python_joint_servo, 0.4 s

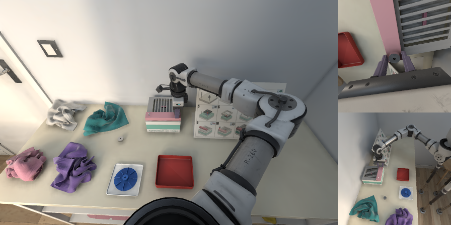R joints 48 99 -99 95 -81 80 132, 779 -16 137, 0 0 -100, 100 5 0, 38. Torso joints 666. Base. Head 2 46. Camera 251 3 679, 70 3 -72, 4 -100 0
arm.servo_j([0.842, 1.729, -1.733, 1.652, -1.422, 1.397, 2.305])
arm.gripper.move(0.038)
torso.move(0.666)
base.move(0.000, 0.000, 0.000)
head.move(0.037, 0.798)

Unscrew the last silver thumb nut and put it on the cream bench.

arm.servo_j([0.841, 1.744, -1.748, 1.649, -1.404, 1.382, 2.629])
arm.gripper.move(0.018)
head.move(0.036, 0.797)
